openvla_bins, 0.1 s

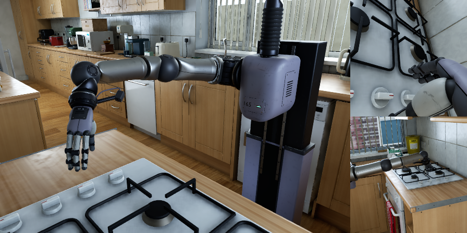R -206 92 612, -1 96 29, 8 29 -96, 81, tips 13 -10 103, 18 89 104, 3 90 105, -11 90 102. Camera 1306, -2 -94 -34

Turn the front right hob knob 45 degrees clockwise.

128 128 128 128 128 128 255 128 128 128 128 128 128 128 128 128 128 128 128
